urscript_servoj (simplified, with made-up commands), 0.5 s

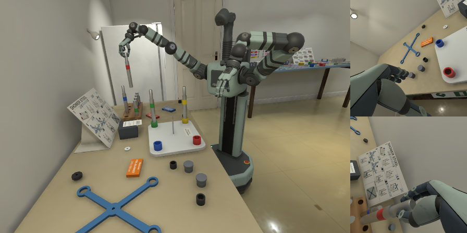R joints 141 26 -7 18 27 -82 -48, 551 -504 463, -1 0 -100, 99 -12 -1, 14, tips 13 26 104, 20 51 105, 5 52 105, -9 36 47. L joints 154 47 57 116 71 -11 -25, 473 234 294, 0 0 -100, -100 0 0, 81, tips 13 10 103, 18 -89 104, 3 -89 105, -11 -90 102. Torso joints 594. Base. Camera 1181 650 521, -62 -67 -40, -72 70 -5
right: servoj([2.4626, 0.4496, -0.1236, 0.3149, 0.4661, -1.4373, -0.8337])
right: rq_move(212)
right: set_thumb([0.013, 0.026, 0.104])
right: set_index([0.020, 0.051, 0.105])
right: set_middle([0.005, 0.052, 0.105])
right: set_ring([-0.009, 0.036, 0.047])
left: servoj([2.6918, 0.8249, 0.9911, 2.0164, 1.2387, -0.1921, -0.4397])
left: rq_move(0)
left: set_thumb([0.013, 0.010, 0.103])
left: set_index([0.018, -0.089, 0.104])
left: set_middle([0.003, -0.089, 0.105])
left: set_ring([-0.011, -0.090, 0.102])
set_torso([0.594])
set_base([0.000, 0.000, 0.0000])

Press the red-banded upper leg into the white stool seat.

right: servoj([2.7853, 0.4231, 0.2390, 0.8930, 0.8465, -1.1836, -1.2320])
right: rq_move(255)
right: set_thumb([0.014, 0.040, 0.100])
right: set_index([0.019, 0.044, 0.103])
right: set_middle([0.005, 0.045, 0.102])
left: servoj([2.6902, 0.8242, 0.9905, 2.0146, 1.2376, -0.1914, -0.4407])
set_base([0.000, 0.000, 0.0004])
